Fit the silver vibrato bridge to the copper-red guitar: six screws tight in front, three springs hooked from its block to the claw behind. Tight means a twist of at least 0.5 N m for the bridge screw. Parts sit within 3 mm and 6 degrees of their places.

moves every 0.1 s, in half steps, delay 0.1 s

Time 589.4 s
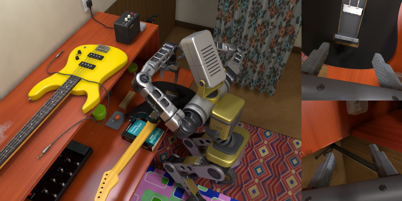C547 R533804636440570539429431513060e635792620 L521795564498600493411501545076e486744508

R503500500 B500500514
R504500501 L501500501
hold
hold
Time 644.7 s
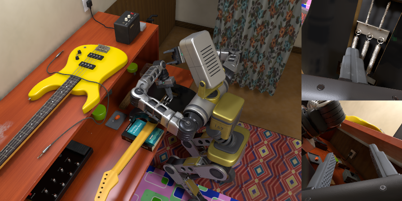C547 R519787607425471441475429566060e630797621 L526824556532588466416543533000e480771509

L499512499
L500518497
L498522496
L497522494
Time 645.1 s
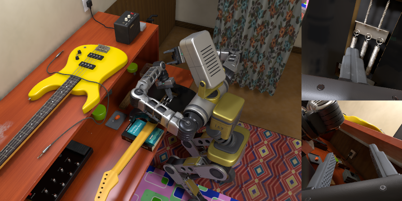C547 R519787607425471441475429566060e630797621 L526825556533588466416544533000e480772509

L497520492
R499500501 L497520492
hold
L498512496497502503500
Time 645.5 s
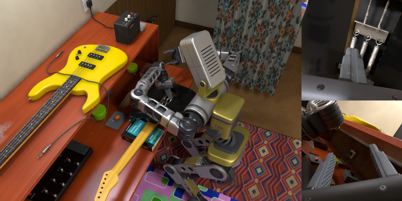C547 R519788608425471441475429566060e630797621 L525825556534588467417544533000e479772508

L501502499
L503492500e506488505
L503482503e507482507
L503484503
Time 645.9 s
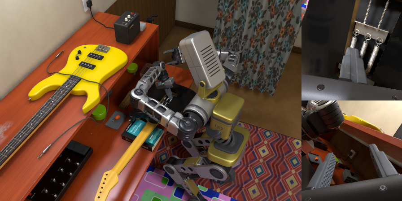C547 R519788608425471441475429566060e630797621 L525825556533588466417544533000e480772509

hold
hold
hold
L500472503502500504540
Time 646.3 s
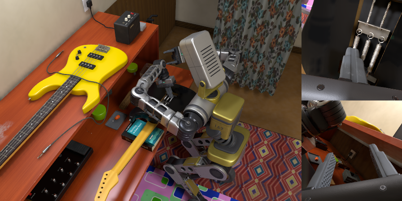C547 R519787608425471441475429566060e630797621 L526823557532588466416543533000e480770509

L500446506505502510540
L497444503511504521540
L494454497517506532536
L491458495519508536500e515434489
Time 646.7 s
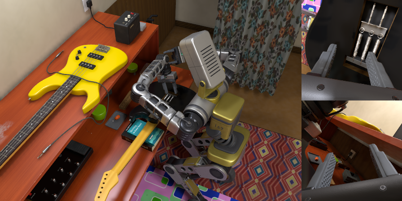C547 R519787608425471441475429566060e630797621 L526813557521593470413532537067e482763509

L493462496517508535500e518436489
L493466496515506530500
L494470497512506525500
L496482499508502515500
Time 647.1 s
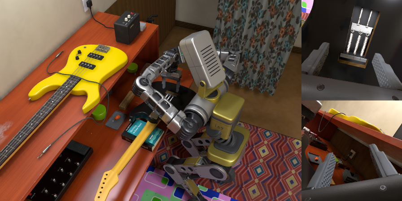C547 R519787608425471441475429566060e630797621 L524805556496598482411504544076e485750507

hold
L499500499500500500500
hold
hold
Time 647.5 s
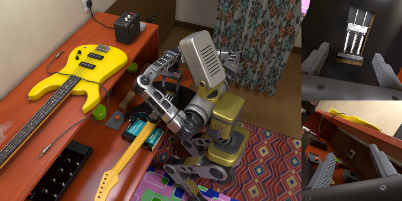C547 R519787608425471441475429566060e630797621 L524803556491598484411499545076e486747506

hold
hold
hold
hold
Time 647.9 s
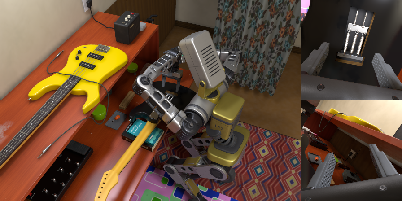C547 R519787608425471441475429566060e630797621 L524803556491598484411499545076e486747506

hold
hold
hold
hold
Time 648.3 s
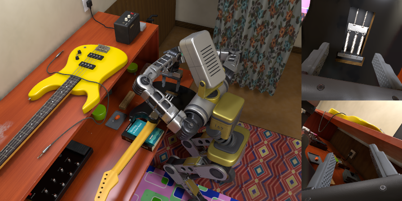C547 R519787608425471441475429566060e630797621 L524803556491598484411499545076e486747506

done
